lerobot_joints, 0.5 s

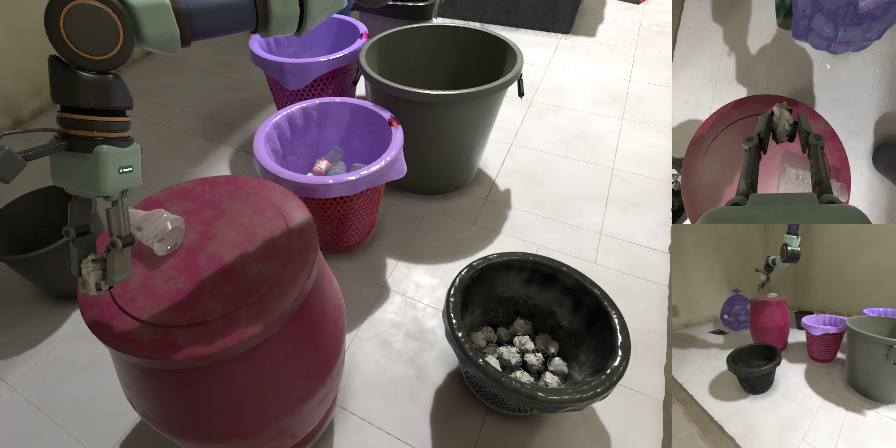R joints 27 9 87 20 -71 139, 469 -159 508, 51 10 -86, 19 -98 0, 34. Torso joints 19. Camera 580 222 849, -58 -38 -72, -49 87 -6
{"j1.pos": 27.4, "j2.pos": 8.5, "j3.pos": 86.5, "j4.pos": 19.9, "j5.pos": -70.8, "j6.pos": 139.0, "grip.pos": 35, "t1.pos": 19.4}

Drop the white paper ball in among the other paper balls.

{"j1.pos": 16.5, "j2.pos": -0.9, "j3.pos": 98.9, "j4.pos": 19.9, "j5.pos": -73.9, "j6.pos": 143.7, "grip.pos": 31, "t1.pos": 19.4}
